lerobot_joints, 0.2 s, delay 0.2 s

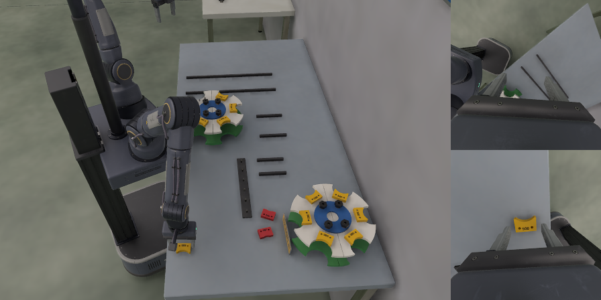R joints 63 29 -39 112 41 30 -11, 37 -561 863, 0 0 -100, -89 46 0, 65. L joints 20 0 8 86 -20 90 -80, 365 385 1223, 0 1 -100, 92 39 0, 81. Torso joints 576. Base. Camera -81 -1185 2036, 29 61 -74, 90 -44 -1
{"right_j1.pos": 62.7, "right_j2.pos": 28.7, "right_j3.pos": -39.1, "right_j4.pos": 112.3, "right_j5.pos": 41.0, "right_j6.pos": 30.1, "right_j7.pos": -10.9, "right_grip.pos": 59, "left_j1.pos": 19.7, "left_j2.pos": -0.1, "left_j3.pos": 7.9, "left_j4.pos": 85.6, "left_j5.pos": -19.9, "left_j6.pos": 90.2, "left_j7.pos": -79.6, "left_grip.pos": 74, "t1.pos": 576.0, "forward.pos": 0.0, "left.pos": 0.0, "turn_left.pos": 0.0}

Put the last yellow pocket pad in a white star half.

{"right_j1.pos": 62.4, "right_j2.pos": 28.4, "right_j3.pos": -39.1, "right_j4.pos": 112.8, "right_j5.pos": 40.9, "right_j6.pos": 29.7, "right_j7.pos": -10.9, "right_grip.pos": 59, "left_j1.pos": 19.7, "left_j2.pos": -0.1, "left_j3.pos": 7.9, "left_j4.pos": 85.6, "left_j5.pos": -19.9, "left_j6.pos": 90.2, "left_j7.pos": -79.5, "left_grip.pos": 74, "t1.pos": 576.0, "forward.pos": -0.1, "left.pos": 0.1, "turn_left.pos": 0.0}
